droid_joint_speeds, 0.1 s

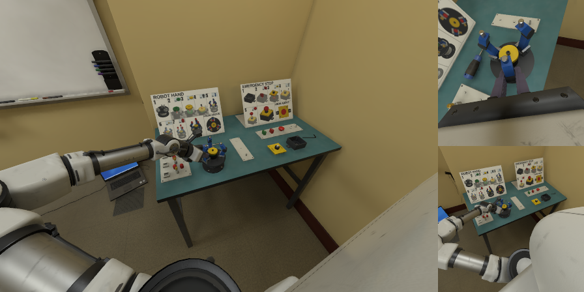R joints -52 110 102 120 -108 -25 -172, 723 -190 973, 28 -66 -70, -92 -39 0, 19. Torso joints 651. Base. Head -26 41. Camera 246 -37 1451, 68 -33 -65, -44 -90 0

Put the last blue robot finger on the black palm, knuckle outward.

[0.01, -0.01, 0.03, -0.01, 0.02, 0.01, -0.01, 1.00, 0.000, 0.000, 0.000, 0.00, 0.00, 0.00]
